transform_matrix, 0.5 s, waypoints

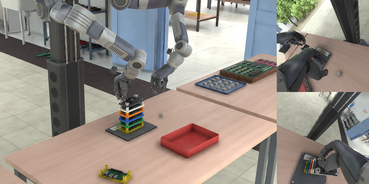R 364 -49 972, 0 0 -100, -97 24 -1, 9, tips 15 33 124, 24 56 125, 6 59 126, -10 43 56, -22 42 51. L 381 189 945, 0 0 -100, 45 89 0, 22, tips 15 -28 124, 24 -65 125, 6 -65 125, -10 -40 66, -22 -39 60. Base. Camera 1619 -1250 1686, -64 67 -37, 72 69 1
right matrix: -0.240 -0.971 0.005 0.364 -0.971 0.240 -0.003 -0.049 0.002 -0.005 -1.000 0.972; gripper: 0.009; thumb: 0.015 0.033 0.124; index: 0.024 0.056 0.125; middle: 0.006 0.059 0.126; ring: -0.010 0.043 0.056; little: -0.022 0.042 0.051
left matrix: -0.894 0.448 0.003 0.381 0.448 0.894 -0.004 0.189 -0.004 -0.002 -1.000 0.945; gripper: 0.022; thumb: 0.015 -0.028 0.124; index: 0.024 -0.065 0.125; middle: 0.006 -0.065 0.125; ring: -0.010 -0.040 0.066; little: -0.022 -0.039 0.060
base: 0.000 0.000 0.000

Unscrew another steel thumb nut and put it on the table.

right matrix: -0.947 -0.321 0.001 0.364 -0.321 0.947 -0.002 -0.050 -0.001 -0.002 -1.000 0.974; gripper: 0.000; thumb: 0.015 0.045 0.120; index: 0.023 0.052 0.123; middle: 0.006 0.051 0.122; ring: -0.010 0.043 0.055
left matrix: -0.894 0.448 0.003 0.381 0.448 0.894 -0.003 0.188 -0.004 -0.001 -1.000 0.946; gripper: 0.021; little: -0.022 -0.040 0.059
